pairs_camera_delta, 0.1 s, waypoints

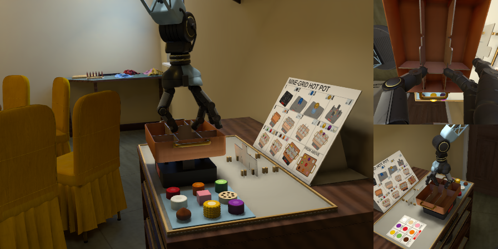R -6 -1 1091, 7 97 25, 97 -12 19, 39, tips 0 -33 176, 30 95 176, 0 29 178, -30 95 176. Camera 424, -4 -97 -23

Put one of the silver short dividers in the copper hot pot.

position x=+0 y=-1 z=+0 grip=+12 thumb thumb_x=+0 thumb_y=-6 thumb_z=+0 index index_x=+0 index_y=+17 index_z=-9 middle middle_x=+0 middle_y=+7 middle_z=+0 ring ring_x=+0 ring_y=+17 ring_z=-9
